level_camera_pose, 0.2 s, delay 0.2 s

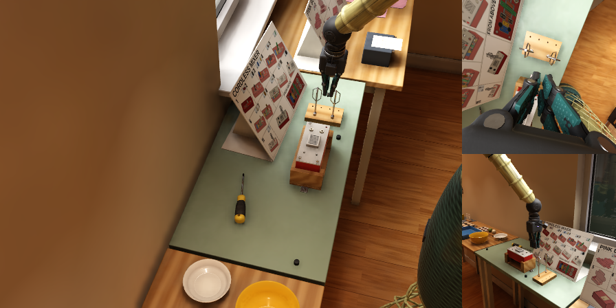R 282 1188 1360, 0 100 2, 96 1 -29, 8. Base. Camera 1393, -3 74 67, 100 4 0
R571797590500600502596501471008 B500500500

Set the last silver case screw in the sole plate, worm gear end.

R570805572500600501595501470000
